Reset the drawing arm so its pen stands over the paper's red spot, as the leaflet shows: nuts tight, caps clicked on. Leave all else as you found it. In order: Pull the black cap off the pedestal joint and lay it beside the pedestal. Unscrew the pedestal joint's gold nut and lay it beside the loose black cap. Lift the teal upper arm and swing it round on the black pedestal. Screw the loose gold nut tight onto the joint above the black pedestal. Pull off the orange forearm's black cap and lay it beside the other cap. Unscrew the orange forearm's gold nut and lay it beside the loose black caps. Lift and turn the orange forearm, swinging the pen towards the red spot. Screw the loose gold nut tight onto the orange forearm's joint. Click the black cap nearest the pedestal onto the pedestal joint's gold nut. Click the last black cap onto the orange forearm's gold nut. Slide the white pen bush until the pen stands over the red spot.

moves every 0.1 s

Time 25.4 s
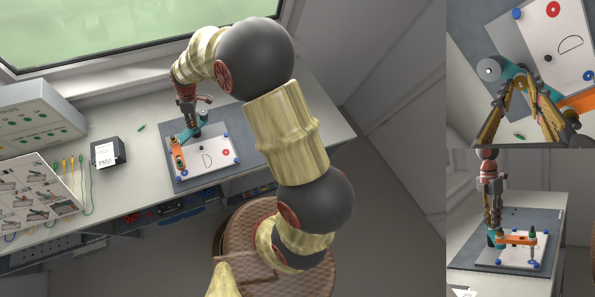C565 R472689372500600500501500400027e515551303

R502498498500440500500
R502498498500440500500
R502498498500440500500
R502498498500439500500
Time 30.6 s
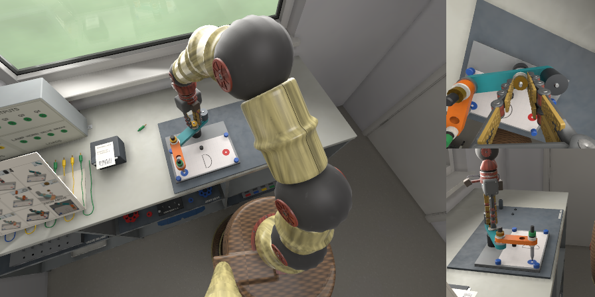C565 R472689372500600499572500569027e514550303

R501498499501477500500
R501498499501453500500
R501498499500440500500
R501498499500440500500
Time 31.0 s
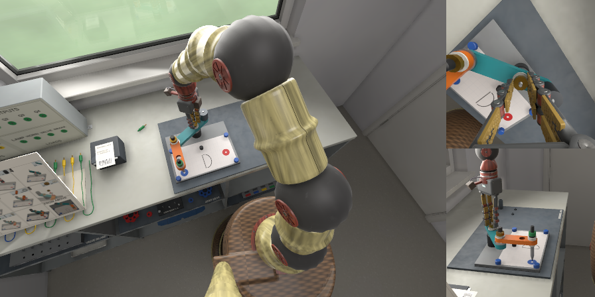C565 R472688372501600500520500598027e514550303

R501498499500440501500
R501498498500439501500
R501498498500439501500
R501498498500440501500
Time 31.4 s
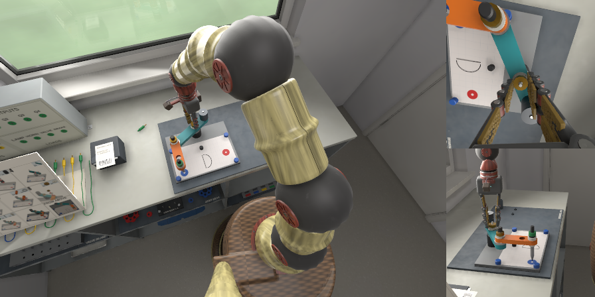C565 R472688372500600500440500580027e514550303

R501498498500440501500
R502498498500440501500
R502498498500439501500
R502498498500439500500
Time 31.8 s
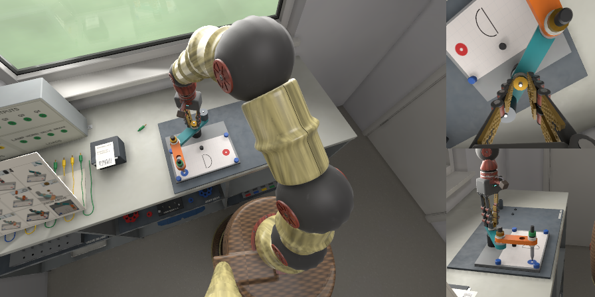C565 R472688372500600500400500510027e515550303

R502498498500440500500
R502498498500440501500
R502498498500440500500
R502498498500439500500
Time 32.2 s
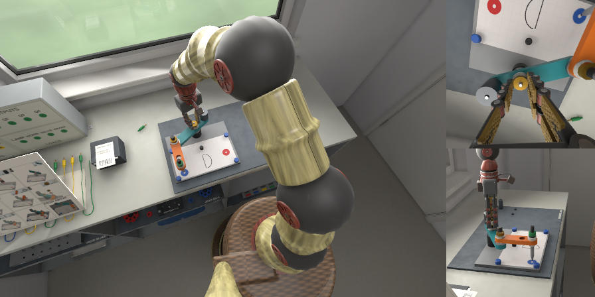C565 R472688372500600501426501433027e515550303

R502498498499439500500
R502498498499440500500
R502498498500440500500
R502498498500440500500
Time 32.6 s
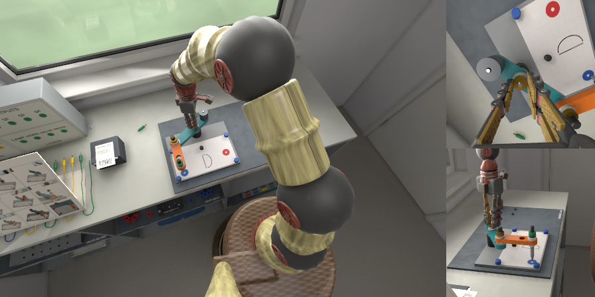C565 R472688372500600500490500401027e515550303

R502498499500439500500
R502498499500439500500
R502498499500440500500
R502498499500440500500
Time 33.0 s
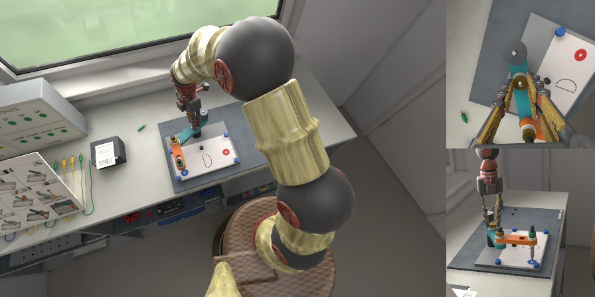C565 R472688372500600500574500433027e515550303

R502498499500440500500
R502498499500439500500
R502498499500439500500
R502498499500443500515
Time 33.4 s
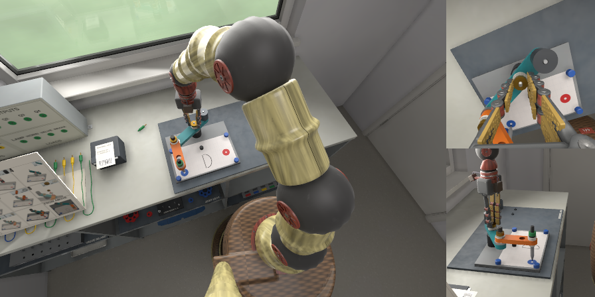C565 R472688372500600500599500510027e515551303

R502498499500463500509
hold
R501498499500497500500
hold
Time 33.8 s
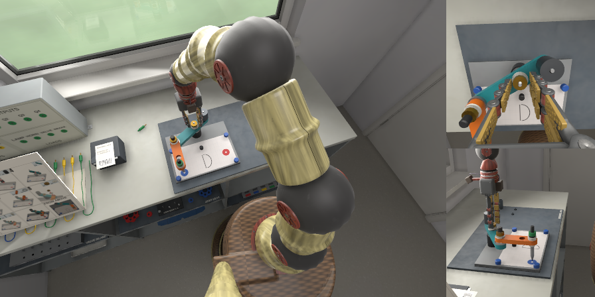C565 R472688372500600500594500533036e515551303

hold
R501499499500504500500
R501499499500524500500
R502498499500545500500
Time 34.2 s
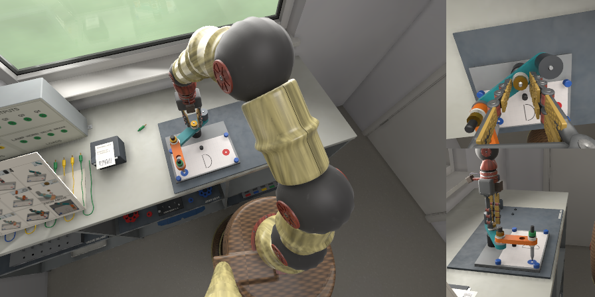C565 R472688372500600500599500513036e515551303

R501498499500558500500
R501498499500560500500
R501498499500561500500
R501498499500560500500
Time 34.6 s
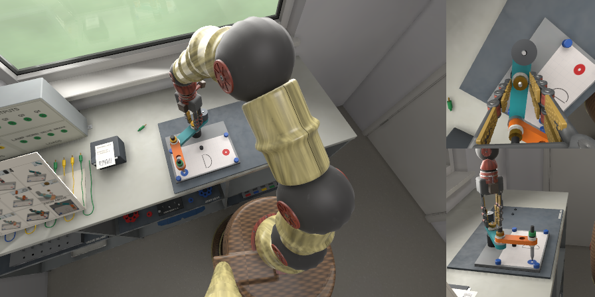C565 R472688372500600499577500436036e515551303

R501498499500560500500
R501498499500560499500
R501498499500561499500
R501498499500561500500
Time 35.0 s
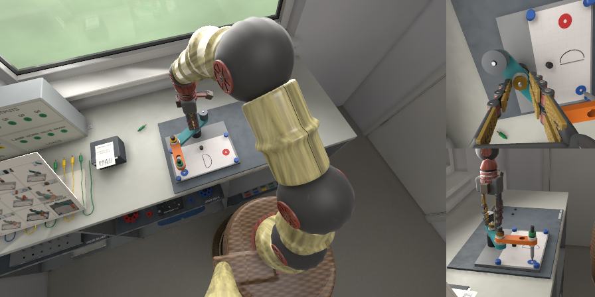C565 R472688372500600500504500400036e515551303

R502499499500560500500
R502498499500560500500
R501498499500560500500
R501498499500561500500
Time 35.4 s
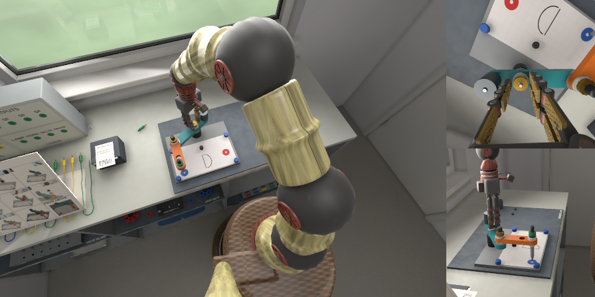C565 R472688372500600500429500430036e515551303

R501498499500561500500
R501498499500560500500
R501498499500560500500
R501499499500560500500
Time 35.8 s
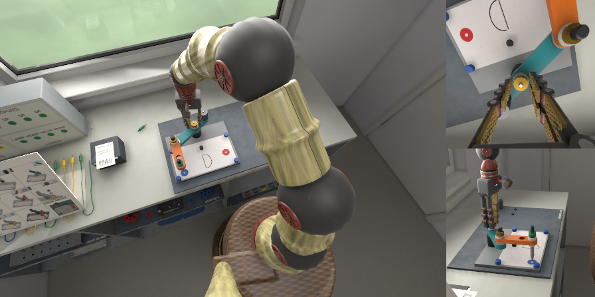C565 R472688372500600500400500495036e515551303

R501498499500561500500
R501498499500560500500
R501498499500560500500
R501498499500560500500
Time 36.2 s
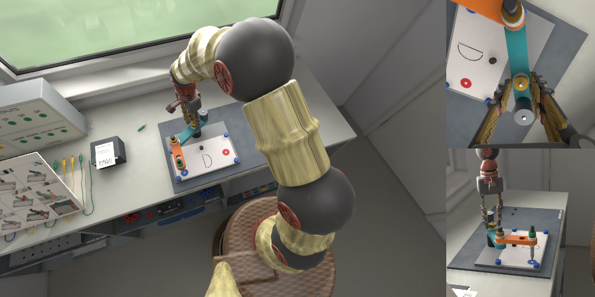C565 R472688372500600500437500578036e515551303

R501498499500561500500
R501498499500561500500
R501498499500560500500
R501498499500560500483
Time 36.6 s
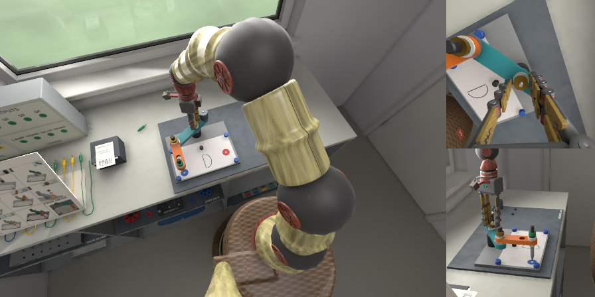C565 R472688372500600500516500599036e515551303

R501498499500560500500
R502499499500557500500
R501499499500537500500
R501498499500516500500
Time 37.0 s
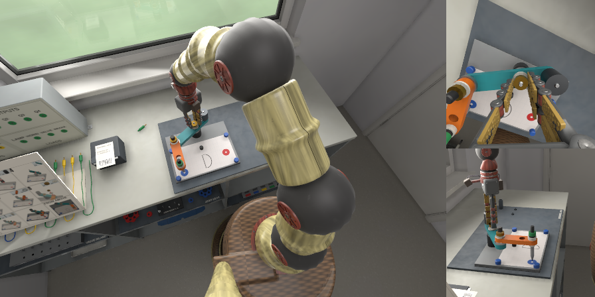C565 R472688372500600499571500571028e515551303

hold
hold
hold
hold
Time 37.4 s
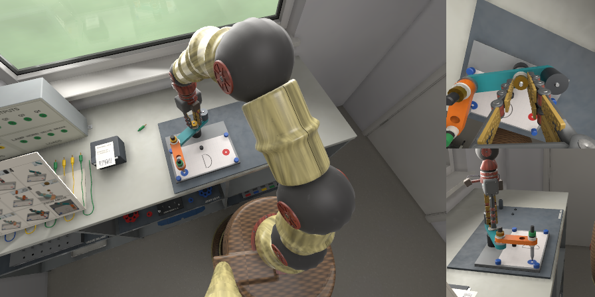C565 R472688372500600499572500569027e515551303

R501498500501477500500
R501498500501454500500
R501498500501441501500
R501498500500440501500
